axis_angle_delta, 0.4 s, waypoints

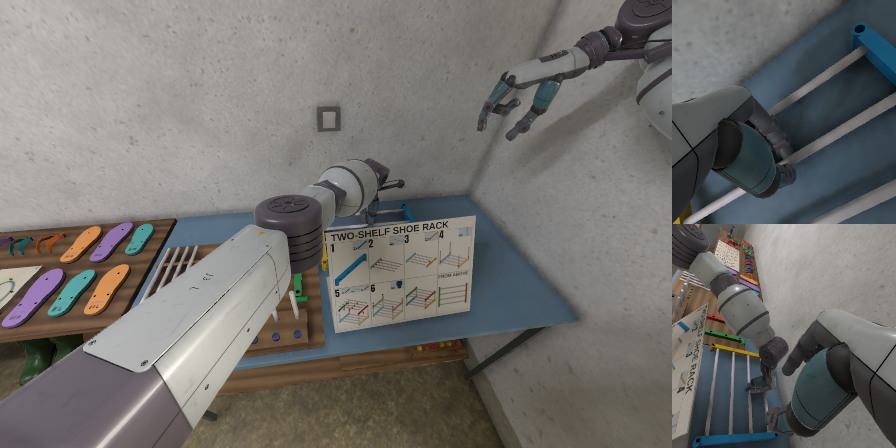R 684 -463 475, 8 16 -98, 41 90 18, 31, tips 21 21 153, 22 91 155, 8 54 93. L 845 -229 34, -38 3 -93, -93 0 38, 7, tips 22 -45 153, 30 -72 154, 6 -72 153. Base. Head -7 43. Camera 174 -10 689, 72 -9 -69, -12 -99 0

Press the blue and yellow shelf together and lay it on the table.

right position: 0.1 0.0 0.2; gripper: 1.2; thumb: 0.0 1.3 0.0; index: 0.1 -1.2 0.0; middle: 0.0 0.0 0.0
left position: 0.0 0.1 -0.2; rotation: -0.20 -0.29 0.93 0.3; gripper: 0.9; thumb: 0.0 0.1 0.0; index: 0.0 -0.1 0.0; middle: 0.0 -0.1 0.0
base: 0.0 0.0 0.0
